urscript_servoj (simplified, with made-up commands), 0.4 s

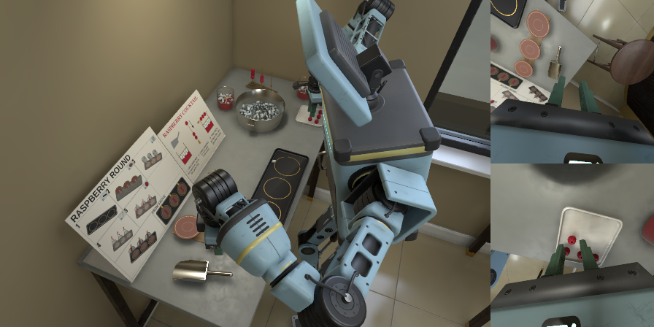R joints 54 130 -100 138 -108 35 8, 64 -507 915, 0 1 -100, 12 -99 -1, 29. L joints 123 62 -89 107 105 -105 48, 415 332 1183, 0 0 -100, -1 100 0, 27. Torso joints 497. Base. Camera 353 790 1970, 0 -68 -74, -100 -2 1
right: servoj([0.9348, 2.2656, -1.7444, 2.4108, -1.8848, 0.6101, 0.1327])
right: rq_move(188)
left: servoj([2.1485, 1.0772, -1.5566, 1.8705, 1.8383, -1.8273, 0.8376])
left: rq_move(192)
set_torso([0.497])
set_base([0.000, 0.000, 0.0000])

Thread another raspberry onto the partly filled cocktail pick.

right: servoj([0.9678, 2.1840, -1.8247, 2.3720, -2.0079, 0.5934, 0.2316])
set_base([0.000, 0.000, 0.0001])
